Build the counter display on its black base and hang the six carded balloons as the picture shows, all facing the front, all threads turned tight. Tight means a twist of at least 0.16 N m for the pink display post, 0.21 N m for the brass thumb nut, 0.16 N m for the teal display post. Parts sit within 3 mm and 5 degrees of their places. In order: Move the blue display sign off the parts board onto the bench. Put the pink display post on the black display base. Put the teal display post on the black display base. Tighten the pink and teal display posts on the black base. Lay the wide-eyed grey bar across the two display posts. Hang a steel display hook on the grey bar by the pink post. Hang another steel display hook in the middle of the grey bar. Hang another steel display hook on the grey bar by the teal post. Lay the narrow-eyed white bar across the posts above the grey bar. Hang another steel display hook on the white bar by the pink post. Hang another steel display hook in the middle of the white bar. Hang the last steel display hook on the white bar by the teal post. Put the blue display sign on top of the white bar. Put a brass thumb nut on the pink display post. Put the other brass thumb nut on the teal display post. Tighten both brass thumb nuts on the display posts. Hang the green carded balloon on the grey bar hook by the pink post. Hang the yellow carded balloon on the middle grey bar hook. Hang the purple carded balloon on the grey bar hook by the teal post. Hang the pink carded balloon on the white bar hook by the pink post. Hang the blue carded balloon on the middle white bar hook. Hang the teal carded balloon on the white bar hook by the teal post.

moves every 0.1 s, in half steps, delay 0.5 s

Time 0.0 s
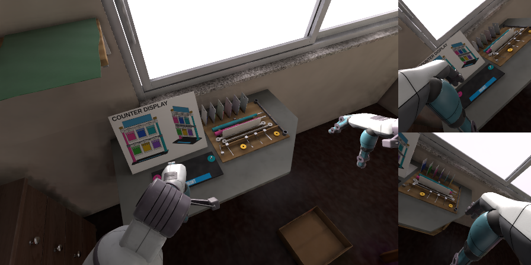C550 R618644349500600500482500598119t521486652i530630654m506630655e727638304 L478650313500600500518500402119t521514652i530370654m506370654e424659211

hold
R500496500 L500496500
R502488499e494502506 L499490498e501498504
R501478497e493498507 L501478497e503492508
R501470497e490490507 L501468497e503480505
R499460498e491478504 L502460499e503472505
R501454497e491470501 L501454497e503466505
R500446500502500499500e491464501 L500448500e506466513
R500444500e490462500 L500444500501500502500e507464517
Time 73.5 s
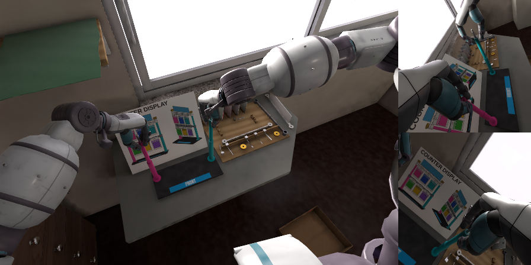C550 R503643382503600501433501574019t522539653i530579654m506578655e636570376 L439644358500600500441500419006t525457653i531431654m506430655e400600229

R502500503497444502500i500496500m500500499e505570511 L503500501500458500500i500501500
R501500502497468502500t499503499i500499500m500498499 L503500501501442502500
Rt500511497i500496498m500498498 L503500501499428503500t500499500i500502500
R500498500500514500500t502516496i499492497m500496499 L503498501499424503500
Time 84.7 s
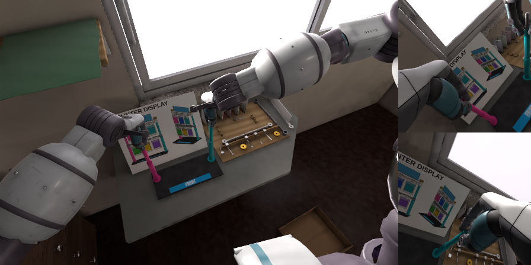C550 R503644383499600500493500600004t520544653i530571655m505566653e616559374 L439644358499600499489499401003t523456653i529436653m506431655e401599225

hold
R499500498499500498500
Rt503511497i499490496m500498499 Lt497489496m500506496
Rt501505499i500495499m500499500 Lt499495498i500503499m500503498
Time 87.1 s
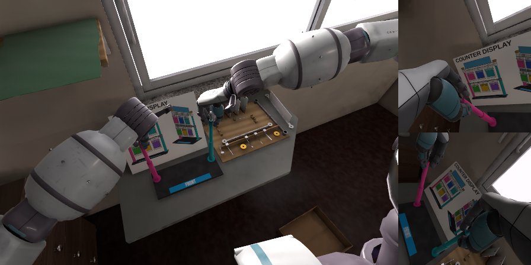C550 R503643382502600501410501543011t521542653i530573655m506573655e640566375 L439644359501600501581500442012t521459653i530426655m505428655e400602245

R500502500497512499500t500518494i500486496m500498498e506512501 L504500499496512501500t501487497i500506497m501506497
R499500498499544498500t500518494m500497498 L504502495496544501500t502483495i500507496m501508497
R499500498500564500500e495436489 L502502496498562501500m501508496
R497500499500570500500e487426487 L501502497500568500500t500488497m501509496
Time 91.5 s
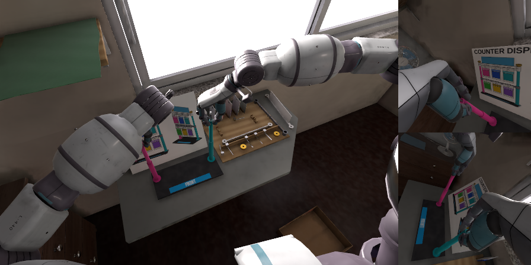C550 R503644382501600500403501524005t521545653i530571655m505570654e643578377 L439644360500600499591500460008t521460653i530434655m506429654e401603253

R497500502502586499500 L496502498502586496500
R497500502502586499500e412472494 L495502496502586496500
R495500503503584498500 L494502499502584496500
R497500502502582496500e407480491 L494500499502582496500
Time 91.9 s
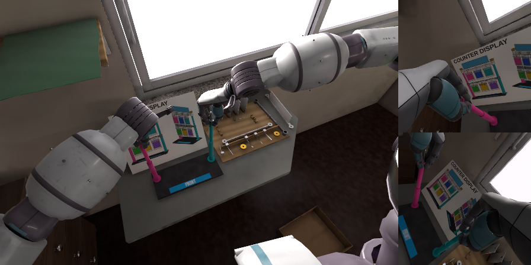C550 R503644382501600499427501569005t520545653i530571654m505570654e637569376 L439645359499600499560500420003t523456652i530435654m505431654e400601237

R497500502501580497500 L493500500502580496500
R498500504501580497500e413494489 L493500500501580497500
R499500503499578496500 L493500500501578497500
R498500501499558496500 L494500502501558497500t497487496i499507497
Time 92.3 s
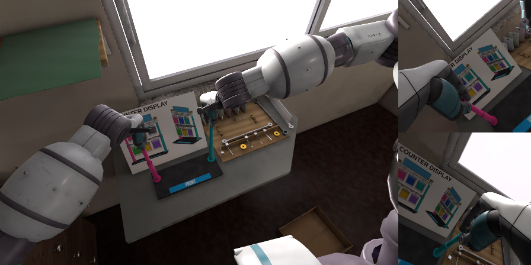C550 R503644382500600500479500598005t520545653i530571654m505570654e621564375 L439645359499600499503499400003t523456653i530436654m506431654e400599226

L494500502501528497500
R502500499501506497500t504515495
Rt503511497i499491497m501497499
Lt497489496
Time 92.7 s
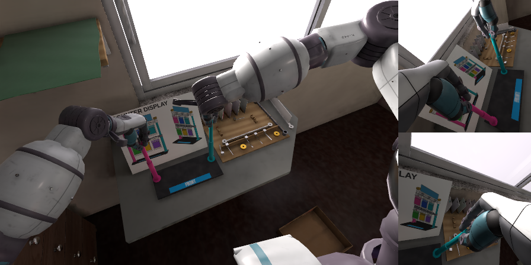C550 R502644383499600500535500594005t520545653i530571654m505570654e604563374 L439645358499600500450499414003t524456653i530435654m506431654e400599227

Rt501505499i500496499m500499500 L495500503t499495498i500503499m500502499
Rt499500500i500499500m499500500 Lt500501500i500499500m500499500
Ri500500499
R502502499500498500500t500499500i500501500m500501500 L497500502500498500500i500499500m500499500
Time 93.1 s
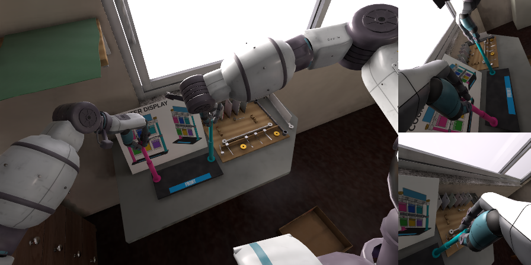C550 R502644383501600500546500589005t521546653i530571655m505570654e600564373 L439645358500600500439500421003t523456653i530435654m506431654e400600229

R502502499500476500500m500502499 L497500502500476500500t499501500i500499500m500499500
R502500499498446501500t500498500i500502500m500503500e551486504 L498500504498446501500t499502500i500498500m500498500
R502500499498426501500t500494499i500505499m500507500 L499500503498426501500t499506500i499492500m500493500
R503498498498418501500t500494499i499505499 L499502503500420500500t498507500i499488500
R502500499498418501500t501495499i500503500m501504500e589508510 L499502503500418500500t497506500i499488500
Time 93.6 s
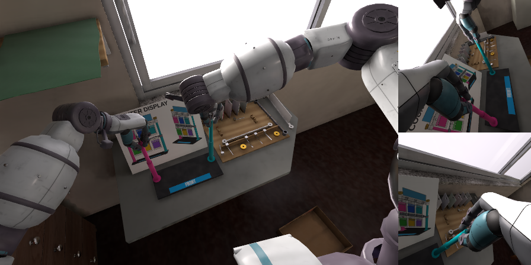C550 R502644383501600500546499589007t520544653i530572655m505570654e600564373 L439645358500600500439500420006t524457653i530434654m506429654e400600229

R502500499498418501500t501499500 L499502503500418500500t498501500i500495500m500499500
R502500499499416503500t501500501e591518506 L502500503501416502500t499498500
R503502498498412504500 L503500501499414503500t500497500i500502500
R504500499498412504500t500501500i500498500m500498500e587516500 L504498502499414503500t500497500i500500501m500502500
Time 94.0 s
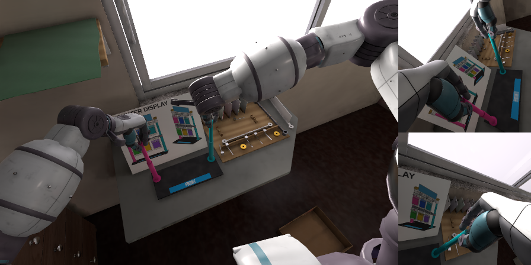C550 R503644383501600500510500600015t520540653i530576654m505575654e613562375 L439645358500600499473499404014t523461653i530428654m506425654e401599225

R504500502498416504500t500505500i500495500m500496500e570510496 L502500503499418503500t500496500i500503500m500505500e496510580
R501498502498422504500t500505500 L501500504498422501500t500496500i500504500
R503498501497426502500i500495500m500496500 L498500501497426502500t500496500i500505500m500505500
R504498502497428502500t500504500i500495500m500496500 L498500501497430502500t500496500i500504500m500505500
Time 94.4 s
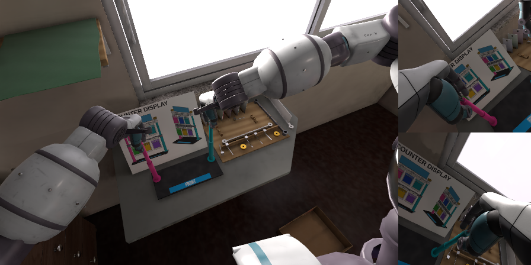C550 R503644382502600501453500588020t521538653i530578655m506578654e630565376 L439645359501600500531500405022t521464653i530421654m506422654e400600229

R502500503497432502500t500504500i499500500m500496501e522544507 L501500502497434502500t500501500i500504500m500505500
R502502503498434504500t500505500m500496500e508538504 L501500502497434502500t500502500i500505500m500505500e511508584
R501500502499452503500t500501500i499497499m500501500 L501500502494452502500m500501500
R501500502498476501500t500506498i500491498m500499499 L501500502496478501500i500505500m500500499
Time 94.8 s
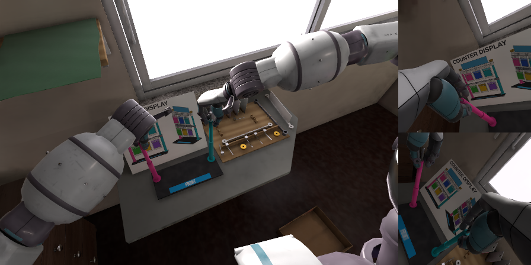C550 R503644382502600501413501549012t521542653i530574655m506574654e641569376 L439644359501600501578500437014t521460653i530424654m506427654e400602245

R499502498498510501500t500512495i500487496m500497498 L502504499496510501500i500505500
R497500499500540500500t501516494i500486495m500495498 L502502496498540501500t500499500i500503500m500502499
R499498498500558500500e492430484 L502500496500558500500t501492498i500503498m500504499
R498498497500564500500t502516495 L501500497500564500500t501486496i500506496m501506498e490488425
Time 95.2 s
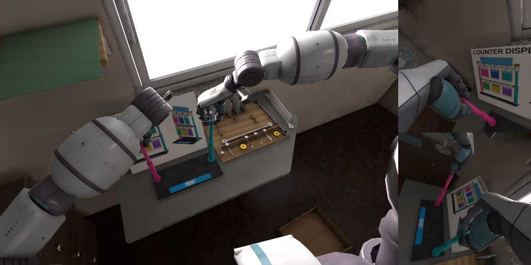C550 R504643382501600501400501504008t522544654i530574655m506570655e643575377 L439644360501600502598500479010t521460653i530429655m506430655e402604259

R496498498503566501500i499488496 L501502497502568499500t502483495i500509496m501506498
R497498499503568501500t503516495 L501500497502570499500t501486496
R497498499502570499500 L501500497501570497500t500486496
R496500501502576499500e441466494 L499500498502574496500m500506497
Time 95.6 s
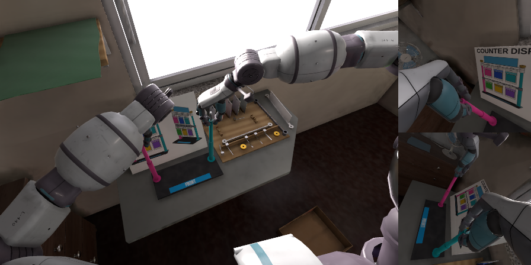C550 R504644382501600500401501517005t521545653i531571655m506569653e642569375 L439645360500600500594500466009t521461653i530433655m505430654e401603253

R496500501502582499500 L498502497502582496500
R496498501502586499500e414466491 L498500497502588496500
R497500502501586497500 L496500498502586496500
R497500502502582496500t505517495e405476487 L494500499502582496500
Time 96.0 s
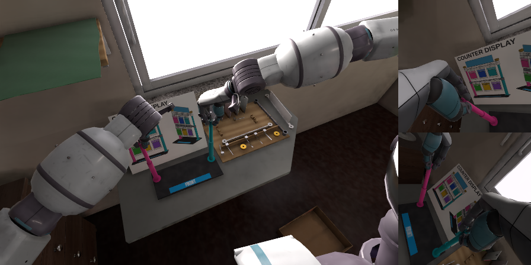C550 R503644382500600500420500560004t520545653i531570655m505569654e636560373 L439645359499600499568500426004t523457653i530434654m506432654e400601238

R497500502502580496500 L494500499502580496500
R497500502501580497500e408490485 L494500499502580496500
R498500501499580496500 L494498502501580497500
R498500501499568496500t503510497i499493498m500498499 L494498502501568497500t498492497i499505498m501503498
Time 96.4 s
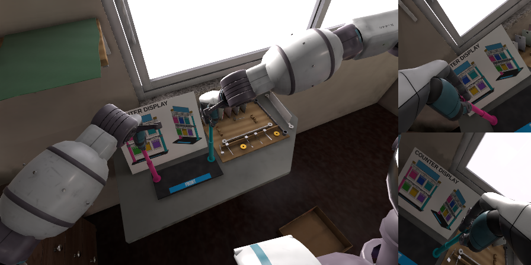C550 R503644382499600499466500594004t520545653i531570655m505569654e621555372 L439645359499600499516499401003t523457653i530435654m505432654e400599226

R498500501499540496500t500502500i500499500m500499500 L495498503501538497500t499499500i500501500m500501500
Rt500499500i500500499m500501500 Lt500501500i500500499m500499500
Rt500499500i500500499 Li500500499
R501502497500486500500t500499500i500501500m500501500 L497500499500488500500t499501500i500499500m500499500
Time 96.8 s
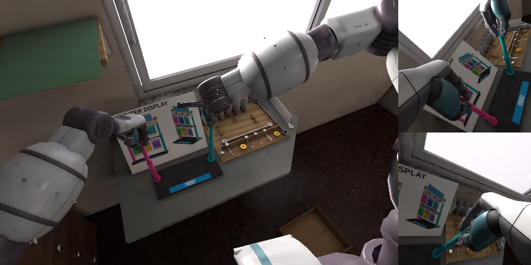C550 R503644383499600500522500597004t520545653i531570655m505569654e604553370 L439645358499600500460500408003t524456653i530434654m505432654e400599227

R499502498500458500500i500501500m500502500e537492504 L497500502498458501500m500498500
R502500499500432500500t500496500i500504500m500505500 L498500504497432499500t498504500i500497500m500496500
R502498499500422500500t501494500i499506500m500508500e577496511 L501500502500422500500t497506500i499492500m500492500
R502500499498422501500t501496500i499505500 L501502502501422502500t497507499i499490499
